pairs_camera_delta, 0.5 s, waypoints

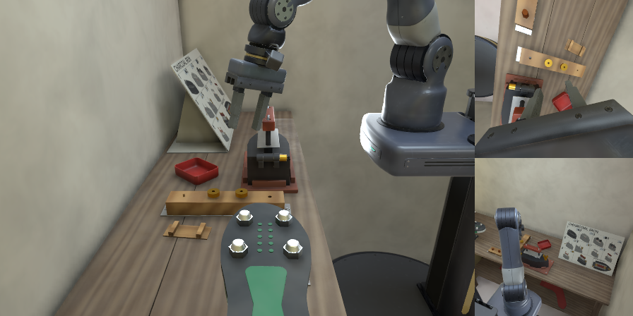R 16 -72 718, -22 92 31, -84 -2 -54, 47. Base. Camera 412, -4 -92 -40

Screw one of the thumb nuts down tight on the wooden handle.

position x=-10 y=+80 z=-1 rotation rx=+6.2 ry=-4.7 rz=-17.2 grip=+5
